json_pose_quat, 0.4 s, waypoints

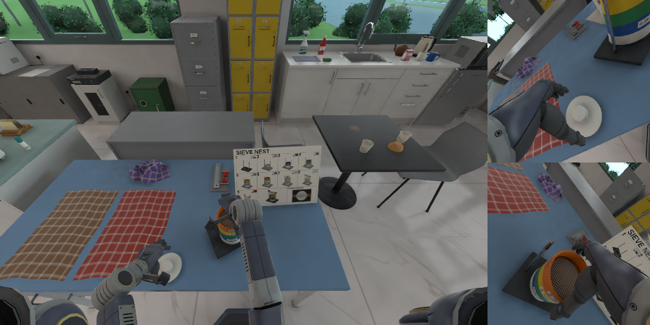R 455 58 960, 0 0 -100, 89 46 0, 96, tips 15 -25 115, 21 118 116, 4 119 118, -13 120 114, -28 113 96. L 316 303 872, 0 0 -100, -100 -1 0, 96, tips 15 10 123, 21 -103 125, 4 -104 125, -13 -105 122, -28 -103 103. Base. Head 0 45. Camera 113 1 1605, 71 0 -71, 0 -100 0
{"right": {"position": [0.455, 0.058, 0.960], "rotation": [0.002, -0.519, -0.855, 0.001], "gripper": 0.096, "thumb": [0.015, -0.025, 0.115], "index": [0.021, 0.118, 0.116], "middle": [0.004, 0.119, 0.118], "ring": [-0.013, 0.120, 0.114], "little": [-0.028, 0.113, 0.096]}, "left": {"position": [0.316, 0.303, 0.872], "rotation": [0.002, 0.709, -0.705, 0.000], "gripper": 0.096, "thumb": [0.015, 0.010, 0.123], "index": [0.021, -0.103, 0.125], "middle": [0.004, -0.104, 0.125], "ring": [-0.013, -0.105, 0.122], "little": [-0.028, -0.103, 0.103]}, "base": [0.000, 0.000, 0.000], "head": [0.001, 0.785]}

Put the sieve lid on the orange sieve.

{"right": {"position": [0.452, 0.057, 0.985], "index": [0.021, 0.118, 0.117], "little": [-0.029, 0.116, 0.093]}, "left": {"thumb": [0.015, 0.011, 0.123], "index": [0.021, -0.104, 0.125]}, "head": [0.003, 0.785]}
